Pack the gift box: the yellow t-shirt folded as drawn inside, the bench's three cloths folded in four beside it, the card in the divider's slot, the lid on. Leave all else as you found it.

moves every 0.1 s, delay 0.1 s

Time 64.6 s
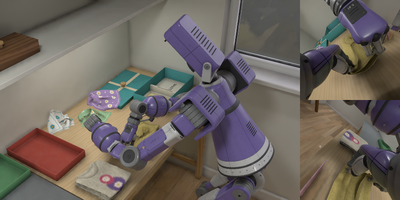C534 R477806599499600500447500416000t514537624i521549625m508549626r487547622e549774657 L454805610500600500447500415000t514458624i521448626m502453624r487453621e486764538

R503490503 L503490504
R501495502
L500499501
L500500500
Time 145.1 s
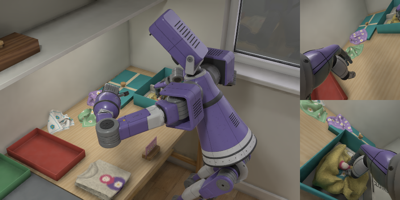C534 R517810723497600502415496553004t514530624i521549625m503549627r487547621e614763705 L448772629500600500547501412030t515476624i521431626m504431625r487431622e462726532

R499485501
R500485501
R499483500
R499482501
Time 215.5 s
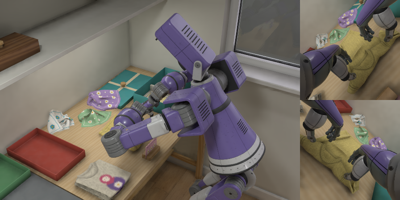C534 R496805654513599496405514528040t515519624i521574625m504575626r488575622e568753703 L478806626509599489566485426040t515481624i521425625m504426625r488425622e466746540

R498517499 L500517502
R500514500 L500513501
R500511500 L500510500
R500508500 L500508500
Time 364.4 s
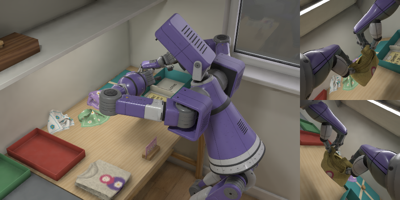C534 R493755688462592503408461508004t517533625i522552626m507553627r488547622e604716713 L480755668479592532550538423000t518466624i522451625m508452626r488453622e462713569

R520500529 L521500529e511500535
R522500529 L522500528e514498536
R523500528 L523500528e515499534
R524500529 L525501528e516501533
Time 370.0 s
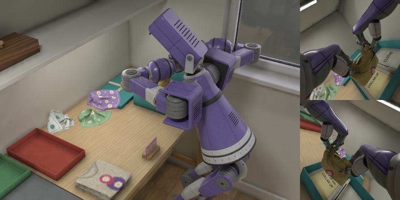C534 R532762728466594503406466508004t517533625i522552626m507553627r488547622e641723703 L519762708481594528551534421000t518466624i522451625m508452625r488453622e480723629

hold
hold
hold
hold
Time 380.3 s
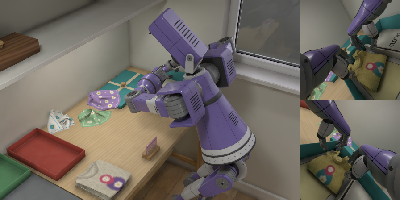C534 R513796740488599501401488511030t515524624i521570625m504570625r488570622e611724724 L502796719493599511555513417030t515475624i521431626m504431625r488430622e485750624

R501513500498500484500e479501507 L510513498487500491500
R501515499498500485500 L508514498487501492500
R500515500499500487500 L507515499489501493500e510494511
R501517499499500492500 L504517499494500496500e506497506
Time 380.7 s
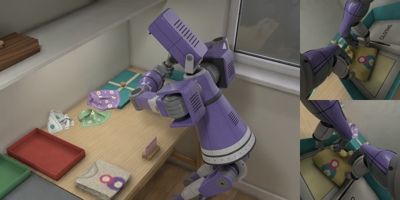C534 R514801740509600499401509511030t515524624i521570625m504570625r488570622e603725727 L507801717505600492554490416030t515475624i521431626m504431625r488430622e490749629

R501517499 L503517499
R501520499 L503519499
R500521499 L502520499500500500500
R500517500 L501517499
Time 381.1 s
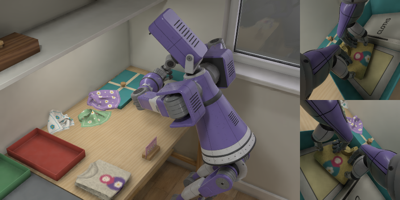C534 R515809739514599498402514511030t515524624i521570625m504570625r488570622e599727727 L508809717507599488554486417030t515475624i521431626m504431625r488430622e493750630

R500511500 L500512500
hold
hold
Ri500500501
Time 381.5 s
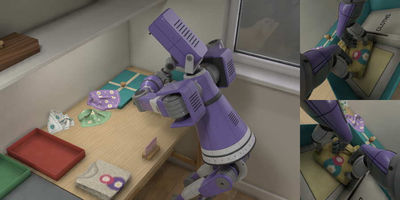C534 R514813740514599498402514511030t515524624i521569625m504569625r488570622e597729727 L508813717507599488554486417029t515475624i521431625m504431625r488430621e495752630

hold
R501502500m500500501 Li500499500
R503502499 L501501499
R506502497i500501500 L502501498
R509502495 L504501497
R511502493i500501500 L506501496m499500501
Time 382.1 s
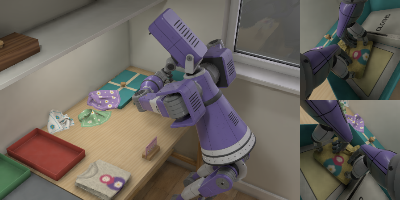C534 R515813739513599498402513511030t515524624i521569626m504569626r488570622e598729727 L509813716507599489554486417030t515475624i521431625m504431625r488430621e494753630

R513502492 L507501495
R513502492 L507501494
R513502492i500499500 L506501495
R513502492 L506501495
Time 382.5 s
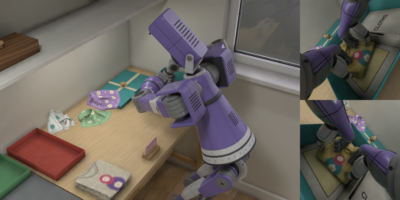C534 R519813736513599499401513511030t515525624i521570626m504569626r488570622e602728726 L511813715507599489554487417030t515475624i521430625m503431626r488430621e494754629

R513502492m499500499 L507502495m501500500
R513502492 L507502495
R513502492i500498500 L506501495
R513502492 L506501495
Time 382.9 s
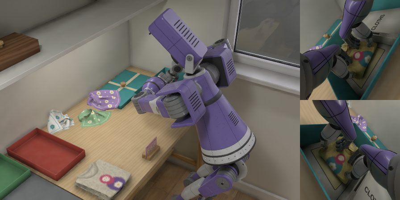C534 R524813733513599499401513511030t515525624i521571626m503569625r488570622e607727725 L514813713507599489554487417030t515475624i521431625m504431626r488430621e494755628

R511502494m501500500 L505501496m500500499
R508502496 L503501497
R504502498i501498500 L501501498
R502502498
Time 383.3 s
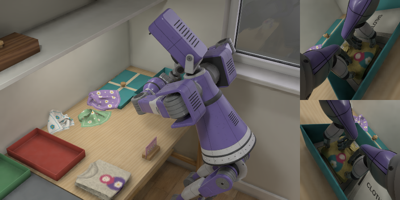C534 R528813731513599498401513511030t515525624i521570626m504569625r488570622e610726724 L516813711507599489554486417030t515475624i521431625m504431625r488430621e493755627

hold
Ri500498499
Rm500500501 L500501500m500500501
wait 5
L500495500
L499488500i499500500e495492502
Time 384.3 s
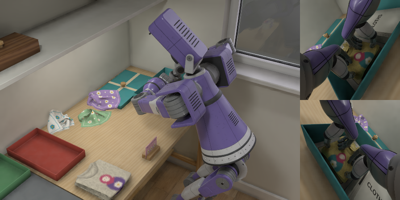C534 R528813731513599498402513511029t515525624i521569625m504569626r488570622e610726724 L516813711507599488554486417030t515475624i521431625m504430625r488430621e493755627

Ri500499500 L496481502m499501500
L493477503i500501500
L490477505503500502500i501500500m500500499
L486480507505500503500m501500500
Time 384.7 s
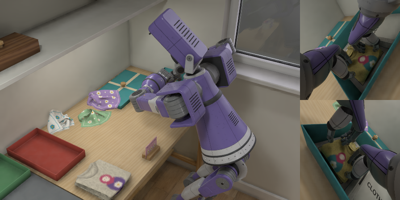C534 R528813731513599498402513511029t515524624i521569625m504569626r488570622e610726724 L514805712507599489554487417029t515475624i521431625m503431626r488430621e491752628

Ri499499501 L481484509506500504500
Rm499501500 L478487511507500505500
L477490512508500505500
Ri500499500 L478493512507500504500e492494497
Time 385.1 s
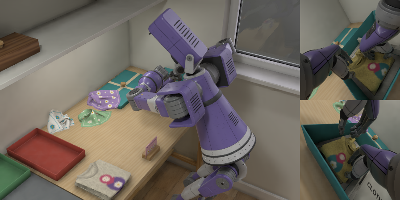C534 R528813731513599498402513511029t515524624i520569626m504569626r488570622e610726724 L507799715502600497554496416030t515475624i521431625m504431626r488430621e487749627

Rm500501500 L482496509505500503500
L488498507504500503500
Ri501500499m501501500 L494499504
hold
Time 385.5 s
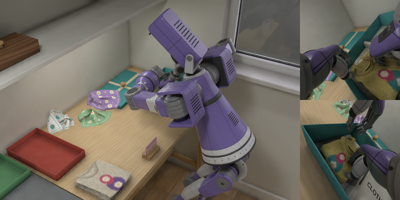C534 R528813731513599498401513511029t515524624i520569626m503569625r488570622e610726724 L499796720496600505554507416030t515475624i521431625m504431626r488430621e485747626

hold
hold
R501501500500500498500 L505504498498500498500
R501501500500500497500 L510509496495500497500
R500501500499500496500 L515514495492500495500
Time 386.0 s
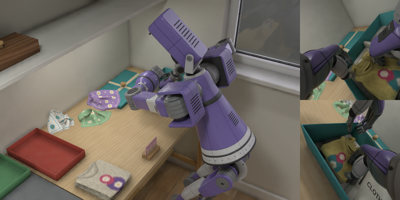C534 R528813731515599498402515511030t515524624i521569625m504570625r488570622e610726724 L500797719498600504554504416030t515475624i521431625m504431626r488430621e485747626

R499500500499500495500 L517516495490500494500
R499500500499500494500 L515517496491500494500
R500500500500500494500 L511517496492500495500
R500501500500499495500 L507516497495500497500
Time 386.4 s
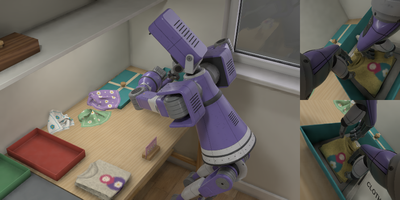C534 R528812731521598497403521511030t515524624i521569625m504570625r488570622e608726725 L507804717506599491554489417030t515475624i521431625m504431626r488430621e490749629

R500501499499499496500m500500501 L505515497
R500501499499500496500 L505515498
R500501500500500496500 L504513498
R500501500500500496500e494498502 L502510499
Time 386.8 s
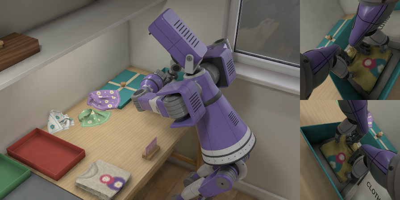C534 R528812731526596497404526510030t515524624i521569625m504569626r488570622e606727726 L509810716507599488554486417030t515475624i521431625m504431626r488430621e493752630

Ri499499501e494497502 L501507500
Ri499500501m499500500 L500504500
L500502500
hold
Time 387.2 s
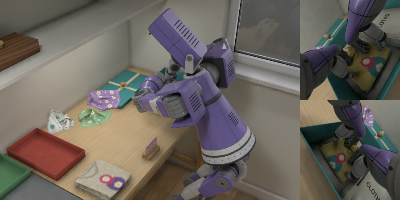C534 R528812731528596497405528510029t515524624i520569626m504569626r488570622e604726726 L509813716507599488554486417029t515475624i521431625m504431625r488430621e494753629

Lm499499500
L500501500
Li499500500
R503502500i501500499m501501499 L501501499
R504502499i501501499 L502501498
R506502497 L504501497
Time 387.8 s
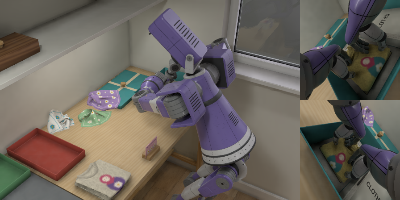C534 R528812731528596497405528510030t515524624i521569625m504569625r488570622e604726726 L509813715507599488554486417030t515475624i520431625m504431625r488430621e494753629

R507501496 L506501496
R508501495 L507501495m501500500
R508501495m500500501 L506501496i501500501
R506502497i500499501 L505501497e498499499
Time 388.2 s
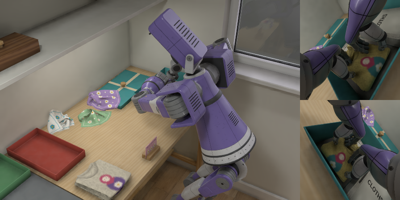C534 R530812729528596497405528510030t515524624i521570625m504570625r488570622e606726726 L512813714507599488554486417030t515475624i520431625m504430625r488430621e494754629

R505502498 L504501497e498498500
hold
Li500500499
hold
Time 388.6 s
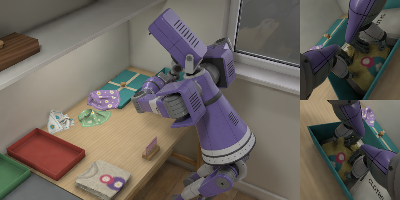C534 R531812728528596497405528510030t515524624i521569626m504569625r488570622e607725725 L513813713507599488554486417030t515475624i521431626m504430625r488430621e493754628

hold
Lm499500500
hold
R501501500m499500500 L500500500
R500497501500500500500i500499499 L499496501
R498492502500500502500 L498492501
R494485504500500504500 L497487501
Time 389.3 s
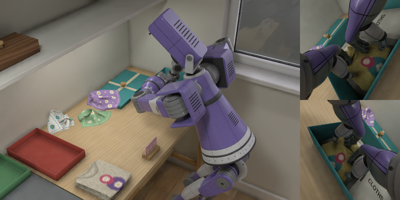C534 R531811729528596497405528510030t515524624i521569625m503569625r488570622e608725725 L513812713507599488554486417030t515475624i521430625m503431625r488430621e493753628

R491481506501500506500i500501500 L496484502
R489483507501500506500m501500500 L495484503501500500500
R487485508501500506500 L494485503
R485486509500500506500 L492488504502500501500
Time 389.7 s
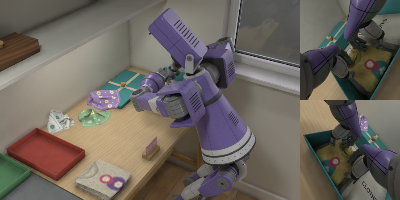C534 R528805731521598498403521510030t515524624i521569625m504569625r488570622e610724724 L511806714507599489554486417030t515475624i521430625m503431625r488430621e491751629

R484488510500500506500 L490489505503499502500
R483490511501500506500 L489491505503499502500
R481492511501500507500 L489492505502499502500
R485495509501500505500 L491495504502499501500
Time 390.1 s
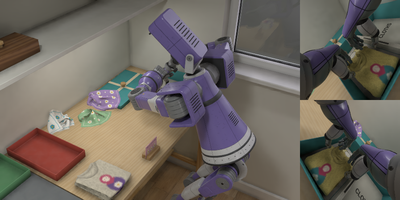C534 R520799736511599499401511511030t515524624i521569625m504569625r488570622e608724725 L507801716505600493555491417030t515475624i521430625m503431625r488430621e489749628

R490497506500500503500 L494498503
R494499503500500502500 L496499502
R498500501 L498500501500500501500
L500500500
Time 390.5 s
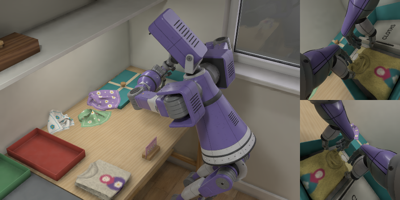C534 R516798738507600499401507510030t515524624i521569625m504569625r488570622e606724726 L504800717505600494556493417030t515475624i521430625m503431625r488430621e489748628

hold
hold
hold
R500504500 L499505501
R501509499500501500500 L497510502500500499500
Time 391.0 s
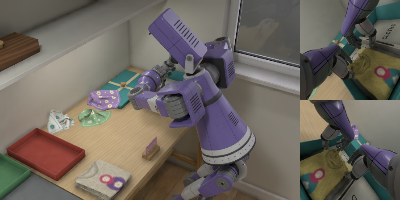C534 R516798738507600499401507511030t515524624i521569625m504569625r488570622e606724726 L504800717504600494556493417030t515475624i521430625m503431625r488430621e489748628

R501514499 L496516503499500499500
R501516499500501500500 L496518503
R501517499 L498517502e505503501
R501515499 L499515500
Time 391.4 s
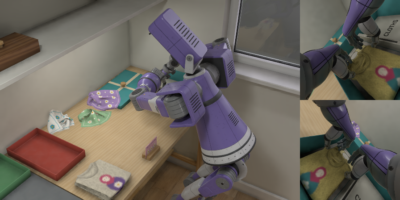C534 R516804737507600499401507512030t515524624i521569625m504569625r488570622e605726726 L503807718505600493556492417030t515475624i521430625m503431625r488430621e491750629

R501514499 L500512500
R501513499 L500511500
R500509500 L500507500
R500506500 L500504500
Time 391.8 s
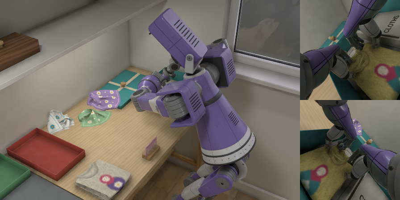C534 R516810737507600499401507512030t515524624i521569625m504569625r488570622e603727726 L503812718505600493556492417030t515475624i521430625m503431625r488430621e492752629

L500502500
L500501500
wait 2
R501500500t500504500i500496500m500495500r500494500 L500500499t500496500i500504500m501505500r500505500
L501500499
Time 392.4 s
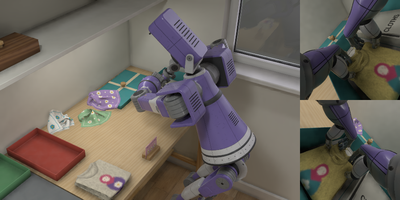C534 R516811737507600499401507512030t515524624i521569625m504569625r488570622e603728726 L503812718505600493556492417030t515475624i521430625m503431625r488430621e493752629

Rm500495500r500494500 L501500498t500496500i500504500m500505500r500505500
R501500500t500503500i500496500m500495500r500494500 Lt500496500i500504500m500505500r500505500
R502500500500500501500t500503500m500495500r500494500 L501500499501500500500t500496500i500504500m500505500r500505500
R502501499t500504500i500496500m500495500r500494499 L502500499t500496500i500504500m500505500r500505500
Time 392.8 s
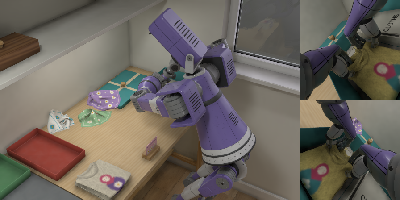C534 R517811737507600499401507512022t515528624i521566625m504564625r488563622e603728726 L503812718505600493556492417021t515471624i521435625m504436625r488435622e492752628

Rt500504500i500496500m500495500r500494499 L502500498501500501500t500496500i500504500m500505500r500505500
Rt499504500i500496500m500494500r500494500 Lt500496500i500504500m500505500r500505500
R501500500t499504500i500496500m500494499 L501500499t500496500i500505500m500505500r500505500
R502500500t500505500i500495500m500494499r500495500 L501500499t500496500i500505500m500505500r500505500
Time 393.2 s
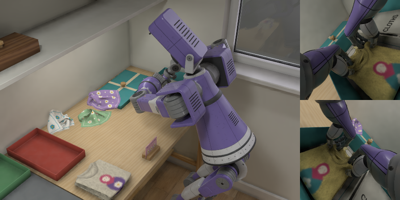C534 R517811737506600499401506512012t515532624i521560625m504557626r488555621e604727726 L503812717504600495556493417009t515466624i521440625m504443625r488443622e492753628

R502500500500500501500t500505500i500495500m500494500r500494500 L502501498501500500500t500496500i500505500m500505500r500505500
Rt500506500i500495500 Lt500496500i500505500m500506500r500505500
R501501499t500507500i500494500m500494500 Lt500495500i500506500m500506500r500505500
Rt500508499i500493499 Lt500494500i500506499r500504500
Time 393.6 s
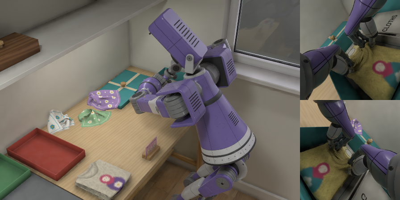C534 R518811737505600499401505512004t515535625i521556626m504551626r487548622e605727726 L504813717504600495556494417000t515462625i521445626m504449626r488449622e491754627

Rt500506499i500492499 Lt500492499i500507498
Rt501512497i499494498m500495498 L500500500500500501500t501489497i499507498m500505498
Rt502524491i498487495m501492495 Lt502477491i498513495m501508495
Rt504536484i498482491m501488493 Lt504466484i497520491m501512493
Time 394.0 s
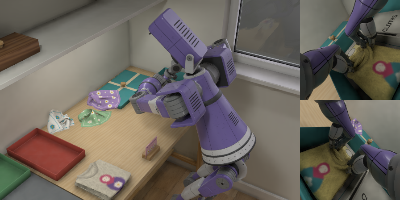C534 R518811737505600499401505512001t515535626i522552626m504550627r488547622e605727726 L504813717503600495556494417000t515462626i522448626m504451627r487453622e491754627

Rt505540481i498480491m501487493 Lt504464482i498522490
Ri499480490
L500500500i497521490
hold
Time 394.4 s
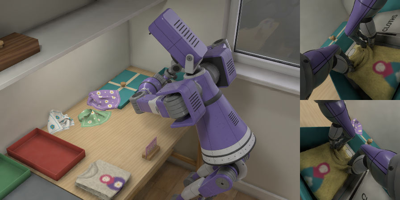C534 R518811737505600499401505512000t515537626i521552626m506550627r488547622e605727726 L504812717503600496556495417000t516461625i521449626m508451627r488453622e491754627

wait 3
R500498501 L500497500501500500500
R500495501501500501500 L500494500
R499492501501500503500 L499491501502500501500
R498491502500500504500 L499490502503500502500
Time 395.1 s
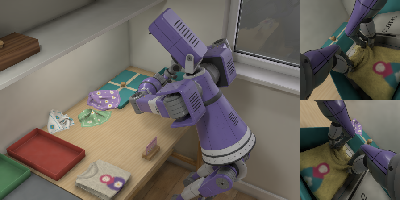C534 R518810737505600499401505512000t515537626i520552626m506550627r488547622e605727726 L504811717503600496556496417000t516461625i522449626m508451627r488453622e491753627

R497492503500500503500 L498491503503500502500
R497493504501500503500 L497492503503500502500
R495494504501500504500 L496493504503500502500
R494495504500500505500 L494494504503500502500
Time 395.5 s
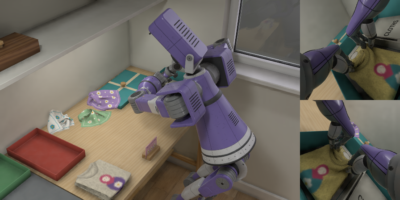C534 R517807738500600500401500512000t515537626i520552626m506550627r488547622e607726725 L503808718500600500556500417000t516461625i522449626m508451627r488453622e489752626

R492496505500500504500 L491495506504500503500
R492497507501500504500 L491497506504500503500e497496500
R492499506501501503500 L492499505
R495500504500500502500 L494499504502500501500
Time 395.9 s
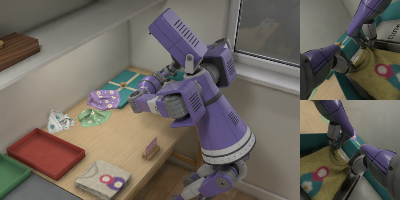C534 R514805740494600501401494512000t515537626i520553626m506550627r488547622e606726725 L500805720496600506556507417000t516461625i522449626m508451627r488453622e488752626

R498500502500500501500
L499500501
R500500499
hold
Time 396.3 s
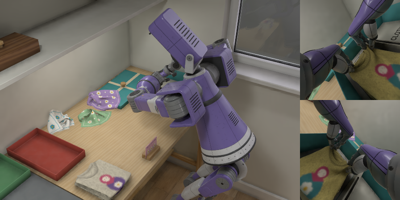C534 R512805741492600501401492512000t515537626i520553626m506550627r488547622e606727726 L498805721495600507555509417000t516461625i522449626m508451627r488453622e488751626

hold
R500500501 L498500501501500501500
R499500501500500501500 L496500503
R498501502 L493501505502500502500
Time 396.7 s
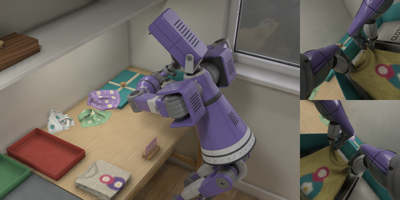C534 R512805741492600501401492512000t515537626i520553626m506550627r488547622e606727726 L498805722495600508555509417000t516461625i522449626m508451627r488453622e488751626

R498502502500500501500 L493501506504500502500
R498502502500500501500 L493502506505500503500
R498502502 L493503505504500503500
R498504503 L494504504503500502500
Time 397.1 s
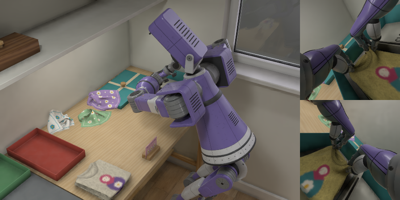C534 R511806742490600501401490512000t515537626i520553626m506550627r488547622e605727726 L495806724492599512555515418000t516461625i522449626m508451627r488453622e488752626

R498506503 L494506504502500501500
R498508502 L494509503502500501500
R498510502 L496510502502500501500
R499509501 L498509501502500501500
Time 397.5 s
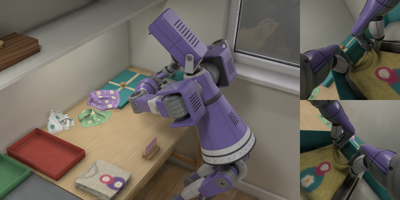C534 R510808743490599501401490512000t515537626i520553626m506550627r488547622e603728726 L492808726490598516555519418000t516461625i522449626m508451627r488453622e489753626

R499507501 L498507501t502471487i498517492m497510494
Lt501480492i498512495m496508496
Lt501481493i499511496m497507496
Lt502480492i500513495m499508496
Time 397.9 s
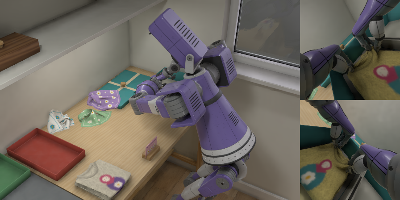C534 R510811743490599501401490512000t515537626i520553626m506550627r488547622e602729726 L492811726489598517554521419000t515461625i520448626m507451627r488453622e490754626

Lt502481493i500512495m501507496
hold
Lm501506497
hold
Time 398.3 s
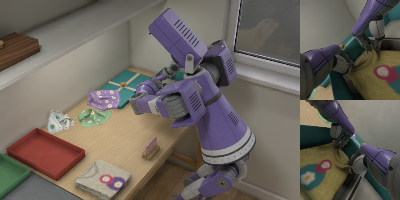C534 R510811743490599501401490512000t515537626i520553626m506550627r488547622e602729726 L492811726489598517554521419000t516460625i523448626m503452626r488454622e490754626

Rt504537482m499487492 Lt501482493
Rt503527488i499486494m499493495r500504500 Lt500489495i497506497m501501498r500496500
Rt501507496i500501498m498506498r499514501 Lt499500498i499496500m501491500r499490501
Rt500493499i501508499m498512500r500516500 Lt499509499i499489500m501491498r499485500
Rt500489499i501512499m499514498r500510500 Lt499510500i499487500m500486500r500489500
Rt500488500i501512499m500512499r500507499 Lt500509500i499492499r500493500
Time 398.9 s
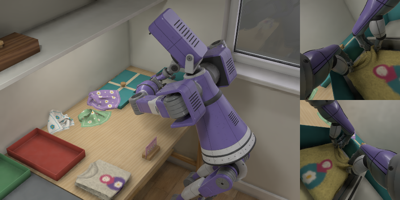C534 R510811743490599501401490512004t515538624i521557625m504556626r487559622e602729726 L492811726489598517554521419002t515461624i522444626m504446625r487445622e490754626

Rt500494500i500507500m500505499 Lt500504501m500494501r501492500
Rt500499500i500501500m500501500r500503500 Lt500501500i500501500r501492500
Lr501493500
Rt500505500i499500500r500498500 Lr500496500
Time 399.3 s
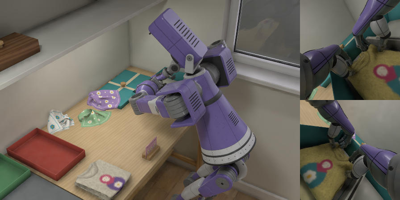C534 R510811743490599501401490512025t515527624i521568625m504567625r487565621e602729726 L492811726489598517555521419019t515470624i521436625m504436625r488437621e490754626

Rt501509499i500499500m500499500
Rt501511497i500497499m500498499r500497500 Lr499500500
Rt500508498 Lr499501500
R498500500500500501500t500502500i500499500m500499500r500498500 Lr499502500
